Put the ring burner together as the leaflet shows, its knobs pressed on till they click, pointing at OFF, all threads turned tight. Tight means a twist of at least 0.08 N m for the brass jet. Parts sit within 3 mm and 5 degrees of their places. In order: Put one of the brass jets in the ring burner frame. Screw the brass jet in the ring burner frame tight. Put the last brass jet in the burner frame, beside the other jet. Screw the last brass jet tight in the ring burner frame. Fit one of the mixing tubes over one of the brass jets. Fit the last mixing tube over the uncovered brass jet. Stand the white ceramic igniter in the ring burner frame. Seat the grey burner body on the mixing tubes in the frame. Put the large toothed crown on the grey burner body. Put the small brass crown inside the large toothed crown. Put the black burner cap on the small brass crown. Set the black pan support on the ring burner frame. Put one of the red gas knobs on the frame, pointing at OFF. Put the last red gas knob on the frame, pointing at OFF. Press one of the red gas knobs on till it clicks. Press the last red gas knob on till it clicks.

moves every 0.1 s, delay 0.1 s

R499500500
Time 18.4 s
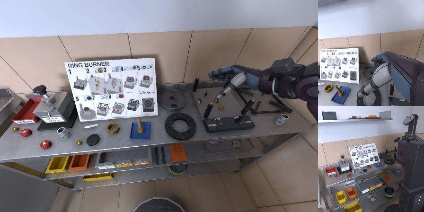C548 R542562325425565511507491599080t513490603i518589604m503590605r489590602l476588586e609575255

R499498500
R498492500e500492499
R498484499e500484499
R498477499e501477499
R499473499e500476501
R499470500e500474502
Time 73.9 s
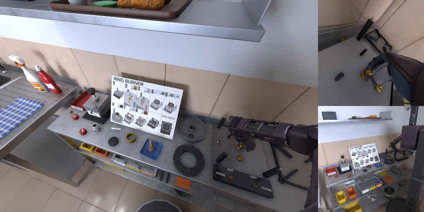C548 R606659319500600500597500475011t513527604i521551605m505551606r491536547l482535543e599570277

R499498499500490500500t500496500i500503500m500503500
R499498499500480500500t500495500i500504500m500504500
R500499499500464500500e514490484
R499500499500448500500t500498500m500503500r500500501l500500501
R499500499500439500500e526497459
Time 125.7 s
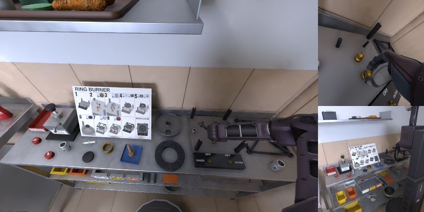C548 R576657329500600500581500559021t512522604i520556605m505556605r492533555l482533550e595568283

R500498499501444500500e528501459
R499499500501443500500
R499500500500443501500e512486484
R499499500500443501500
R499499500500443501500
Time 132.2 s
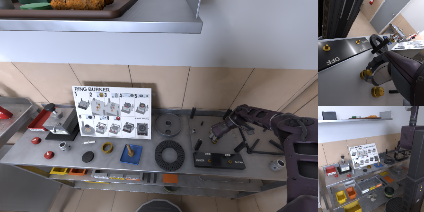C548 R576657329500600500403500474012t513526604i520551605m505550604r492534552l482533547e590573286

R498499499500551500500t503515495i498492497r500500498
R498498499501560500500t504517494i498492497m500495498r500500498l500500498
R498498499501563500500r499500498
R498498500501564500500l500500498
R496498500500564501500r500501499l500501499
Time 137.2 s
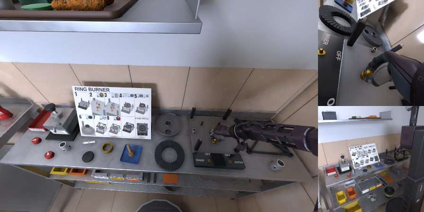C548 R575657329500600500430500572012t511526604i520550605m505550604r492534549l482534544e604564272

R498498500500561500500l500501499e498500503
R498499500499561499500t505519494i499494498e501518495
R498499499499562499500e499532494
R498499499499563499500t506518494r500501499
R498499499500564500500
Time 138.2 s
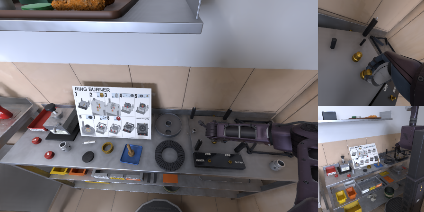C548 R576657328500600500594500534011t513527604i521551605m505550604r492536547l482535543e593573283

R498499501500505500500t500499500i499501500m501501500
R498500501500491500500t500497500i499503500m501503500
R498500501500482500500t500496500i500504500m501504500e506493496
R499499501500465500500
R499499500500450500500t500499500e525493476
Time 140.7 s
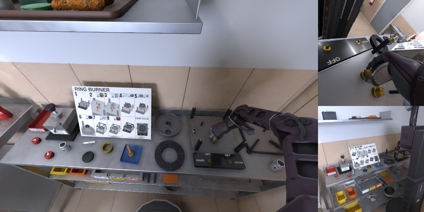C548 R576657329500600500404500472013t512526604i520552605m505551604r492534553l482533548e589574287

Rt502515496i499493498m500495499r500500498l500500498
R498499499500505500500t501513496i499494498m500496499r500500498l500500498
R498499499500516500500t502514495i499493498r500500498
R498499499500531500500t502516494m500495497r500500498l500500498
R498499499501547500500t502517494i498492497r499500498l500501498
R498499499501558500500r499501498
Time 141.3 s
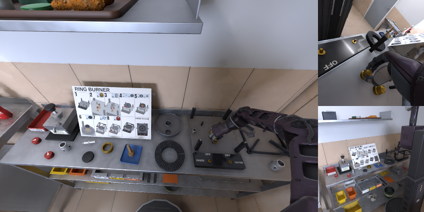C548 R576658329500600500401500490012t512526604i520551605m505550604r492534550l482533545e593572283

R498498499500563500500
R498498499500563500500
R497499500500563500500
R497498501501563501500t505517494i499493498m499494498r500501499l500501500
R497498501501564501500e498489505
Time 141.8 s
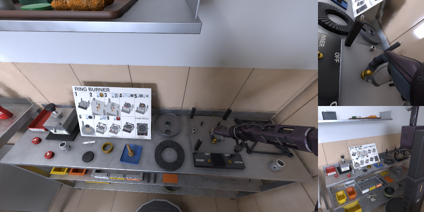C548 R575658329500600499436501577011t510526604i519550605m505551604r491535548l482534543e603563272

R498498501501564500500e501509497
R498499500499563499500t507519494i499495498r500501499e501526493
R499499500499563499500e496534497
R499499500499563499500
R498499500500563500500e478522523
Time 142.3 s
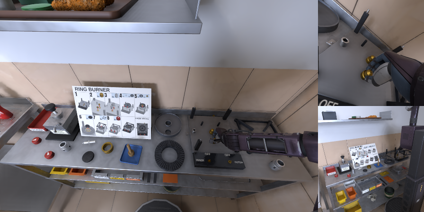C548 R575658329500600500523500597011t511526604i520550605m504550604r491536547l482535543e603567272

R498499501500563500500e472512532
R498499501500559500500t504516494i499491497e469504535
R498499501500548499500e470496533
R498499501500531499500t502509497i499495498m500497498e477492525
R499499501500513499500t500501500i499500500m500499500
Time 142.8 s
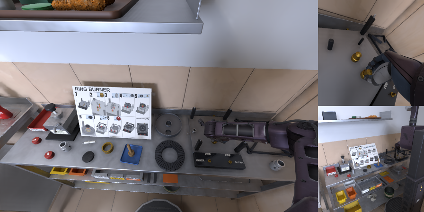C548 R576658328500600500596500528011t513528604i521552605m504551604r492536547l482535543e592573285

R499499501500498500500t500498500i499502500m500502500
R499499501500487500500t500496500i500504500m500504500
R499499501500474500500
R499500500500457500500i500502500
R498500499500444501500r500499503l500500501e530496469
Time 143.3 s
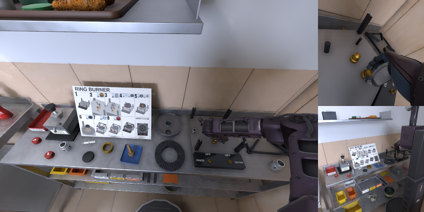C548 R576658329500600500595500531019t513524604i520556605m504554604r492536547l482535543e591570287

R499500498500438501500t500499500m501501500l500498504e535501458
R499499498500436500500r500498506l500499503e534501454
R500499499501435500500m501501501r500500504
R499499500501435500500m500501501r500500502l501499503
R499499500501436500500r500500502e507481494
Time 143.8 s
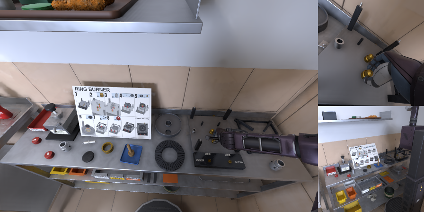C548 R575658329500600499539501592021t512522604i520556605m505556604r492534551l482534546e604569270

R499499500500436500500
R500499500500436500500r500500502l500500502
R500498501500436501500e484494526
R499498501500436500500r500500501e484509521
R499499499499436500500e483524518
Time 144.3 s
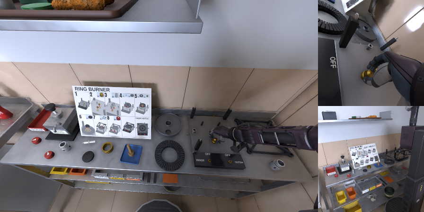C548 R575657329500600501432499573022t513522604i520556605m505557605r492534555l482533550e602561275

R499500498499437499500t500501500r500499501e480533517
R500501498499442500500t500499500i500496500m500495500
R500500498499453500500t500499500
R498499499499467500500i500495500m500495500
R498499499t500503500i500499500m500499499
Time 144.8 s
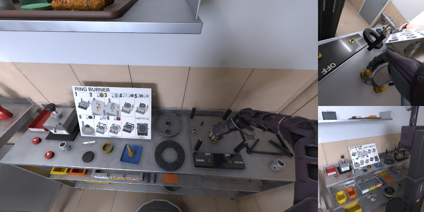C548 R576658329500600501400500493020t513521604i520555605m505554606r492534556l482533550e592572284

Rt501509498i499497499m500497498r500500498l500500499
R500499498500500500500t501516496i499495498m500495497l501500498
R499499498500500500500t501515496i499494498m500494498r500500497
Rt501512497i499494498l501500498
R498499499500501500500t502512497i499493498m500494498r500500498l500500498
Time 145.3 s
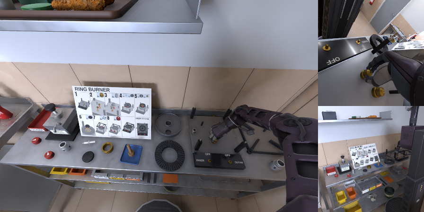C548 R576658329500600500404500472012t512526604i520552605m505550604r492534554l483533549e589574287

R498499499500510500500r500500498l500500498
R499499499500523500500t501510497i499495498m500496498r500500498l500500498
R499499499500540500500r500500498
R499499499500553500500r500500498l500501498
R499499499501561500500t502512497r500500498
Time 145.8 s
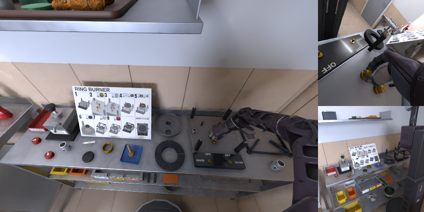C548 R576658329500600500401500490012t512525604i519551605m506550604r492533551l482533546e594572282

R499499499501563500500t503513496i500494499m499495498r500501498l500501498
R498499499501563500500t503515495i499494498m499494497
R497499500500563501500t503515495i499493498m499493497l500501499
R497498501501563501500r500501499e497482508
R498499501501561500500t504516495e497497505
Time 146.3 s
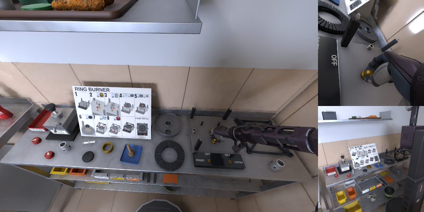C548 R575658329500600500444500583012t511526604i520550605m505550604r492534548l482534543e604562272

R498499500500562499500e500516497
R498499499499562499500e499530495
R498499499499563500500t506517494i499495498m500495498r499501499
R498499499499563500500
R498500500500563500500e475517528
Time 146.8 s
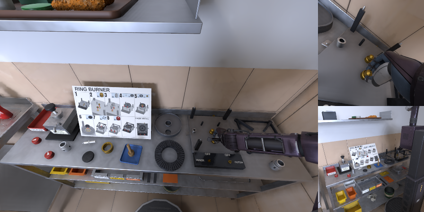C548 R576657329500600500531500595011t511526604i520550605m505550604r492535547l482535543e602568273

R497500500500563500500t503515495i499492497m500493497r500501500e469510534
R497499501500554499500e469501534
R497499501500542499500t502512496i499493497m500494497e473497528
R498499501500524500500t502505499i499497499m500497499
R498499500500507500500t502499500i499502500m500500499r500499500e493495508
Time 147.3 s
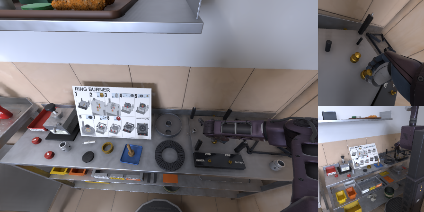C548 R576658328500600500597500524011t511527603i520551605m505551605r491536547l482535543e591572286

R498499500500492500500t503497500i499504501m500502500
R498499500500483500500t503497500m500502500
R499499500500471500500i500502500
R499500500500460500500t501500500
R499500499500453500500e524494476
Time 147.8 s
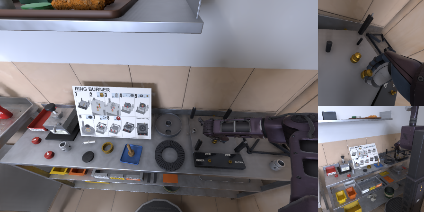C548 R576657329500600500596500529017t513524604i520555605m505553605r492535547l482535543e591569286

R498499499500452500500e528503466
R499499499500457500500
R500499499500465500500e519503473
R499499500501478500500
hold
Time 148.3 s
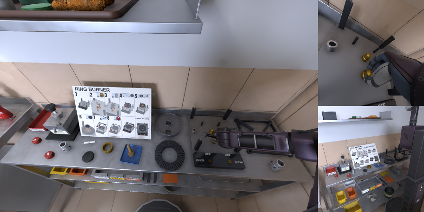C548 R575658329500600500553500585018t513524604i520555605m505554605r492535547l482535543e601569274

Rt500499500m500502500r500500501l500500501
hold
hold
Rt499503501i500497500m501496500r500499508l501498506
Rt499503501
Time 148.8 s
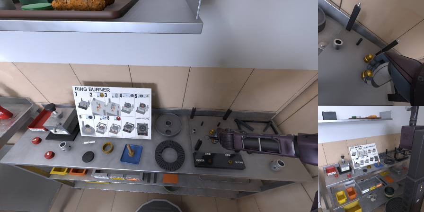C548 R575658329500600500541500591019t513523604i520555605m505555605r492535548l482535544e603569272

Ri500496500r500499506
Rt500499500i500496500m500501500
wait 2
Rt501510498i499497499m500495499r500500499
Rt501517495i499494498m499492497r500500497l500500498
R499500499500503500500
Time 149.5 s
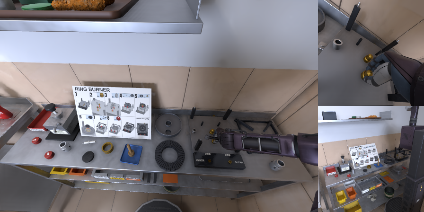C548 R575658329500600500541500591014t513525604i520551605m506553605r492534556l482533550e603569272

R500499499500512500500t501517494i499493497m499492496l501500498
R500499500500523500500t502520493i498491497m500490496r500500498l501500498
R500499500500533500500t502521492i498490496m500490496r500500498
R500499500500538500500t503523491m500489495r500500498l500500498e484510518
R500500499500541500500t505521491i498492496r500500498l500500498
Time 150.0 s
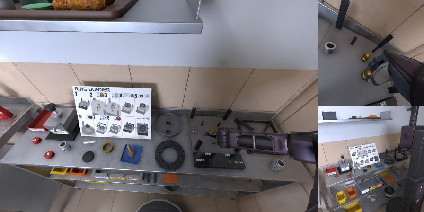C548 R575658329500600500563500578011t511527604i520549605m505552605r492534552l483533547e601571275

R500500499499541500500t507524490i498491496m499487494r500500498e479503524
R500499498499537500500t509527488i498490496m499486493r500500498l500501498e479498524
R500499498500531499500t510529486i497489495m499483492r500501498e481493522
R500499498500524499500t511529486e484494517
R500499498500517499500t512528486l500501499e488494513
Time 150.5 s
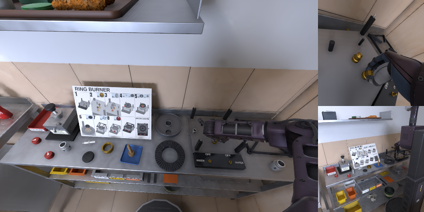C548 R576658329500600500596500528009t507529603i520547604m505553605r492534549l482534544e592573285

R500499497500509500500t513528486r499501499
hold
Rt515528486m499482490
hold
Rt514525489i498491496m501485492r500501499
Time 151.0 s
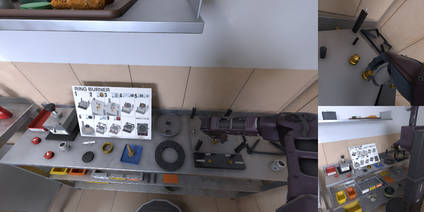C548 R576657329500600501599500513009t506529603i519547604m505553605r491535548l482535543e589571288

Rt506510497i499496498m505495498
Rt499499500i499500500m504503501r500499500e499494502
Rt499497500i499501500m502504501r500499500
Rt499496500i499502500m500507501
R499499499t502494500i500505500m501507501r500500502l500500502
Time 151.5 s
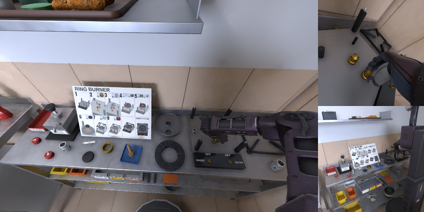C548 R576658329500600501599500513013t506526603i520551605m504553605r491535547l482535543e588570289

Rt505494501i500507500m501503500r500499505l500499503
Rt505496501i500506500r500500504l501498503
Rt504499501i500502501m501499500r500500502l500499504
Rr500500502
Rl500500503e499496502
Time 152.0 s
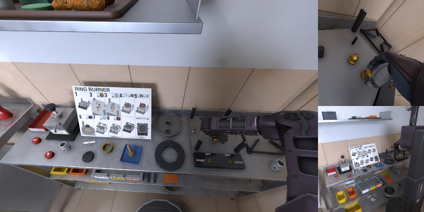C548 R576657329500600500599500513026t511520604i520559605m505559605r491534552l482533546e588570289

R499499499
R499498499r500500502
R499493499
R499487499r500500502
R499484499
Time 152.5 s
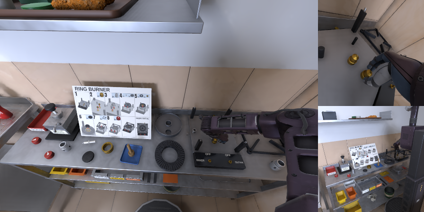C548 R576656329500600500599500513024t512521605i520558606m505558606r492534554l482533549e588568290

R499485499e502490500
R499490499
hold
hold
R499499500
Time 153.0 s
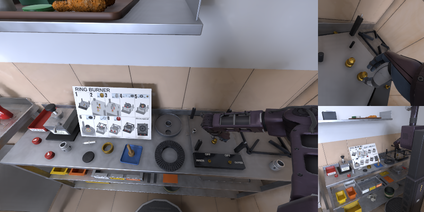C548 R576652329500600500599500513024t512521605i520558606m505558606r492534555l482533549e589565289

hold
R497494500500498500500t500499500i500502500m500501500
R493481500502494501500e505485498
R483471500505489501500t500496500i500504500m500503500e506476498
R465471502507485503500e497476505
R450478503506483503500t501495500i500504500m500504500e487484512
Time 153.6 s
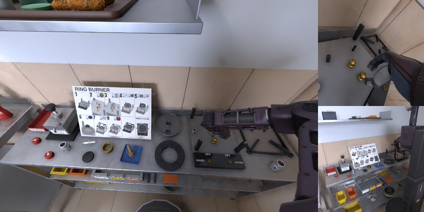C548 R572644329499600504597500522029t512519605i520561606m505560606r492534555l482533549e590560289

R440484505506483504500e478489518
R437488505506483504500t500496500i500504500m500505500e473494520
R437489506507483504500t500497500e471494520
R437489505507483504500t500496500i500504500m500504500e470497519
R437489505506483505500e470496517
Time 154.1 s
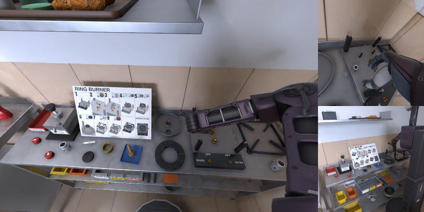C548 R544637332490599513587502548040t513513605i520566606m505566606r492534555l482533549e581555297

R437490505506483505500t500496500i500504500m500504500e468499516
R438490506506483504500e468501515
R439490505507483504500t500496500i500504500m500504500e467501513
R442490505506484504500e468500511
R449491504505486504500t500497500m500502500e472501509
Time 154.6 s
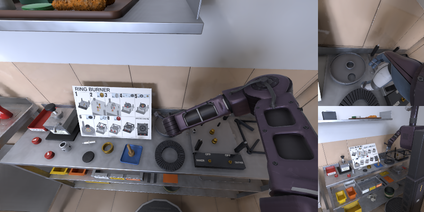C548 R515633336479596519571501571050t512508605i520571606m505571606r492534555l482533549e565555304

R462493503504490503500e480501506
R475495501503493502500e487501504
Re494500501
hold
hold
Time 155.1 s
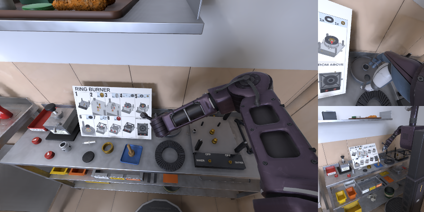C548 R502630337474594520561500579053t512506605i520572606m505572606r492534555l482533549e556555307

hold
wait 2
B500501500
B498506498
B495513496
R497499499 B492521494
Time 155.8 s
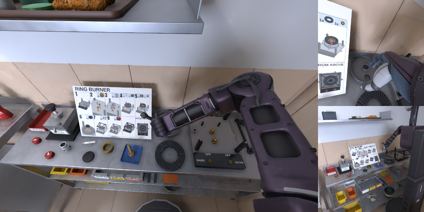C548 R502630337473594521561500579053t512506605i520572606m505572606r492534555l482533549e556554307

B490529492
B488536489
B485543487
B483550485
B481555484
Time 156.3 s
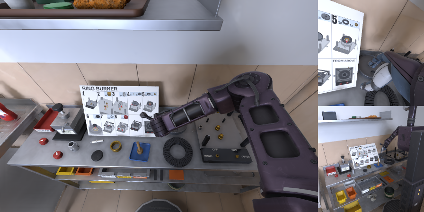C548 R501630337473594520561500579053t512506605i520572606m505572606r492534555l482533549e555554307

B480560482
B479563482
B478566481
B476570479
B476571479
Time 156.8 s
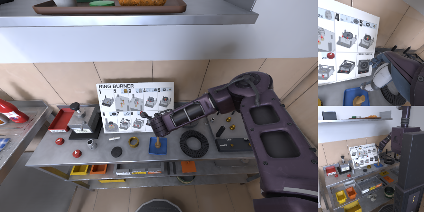C548 R502630337473594521561500579053t512506605i520572606m505572606r492534555l482533549e553554306

B476571479
R498500499 B476570480
B477569480
B478566480
B479563481
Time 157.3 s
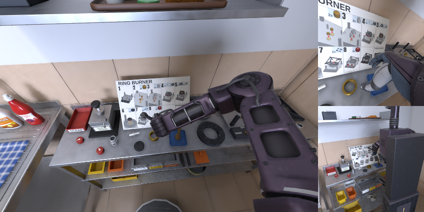C548 R502630337473594521561500579053t512506605i520572606m505572606r492534555l482533549e556555307

B480559482
B481555484
B483549486
B485542488
B488536489
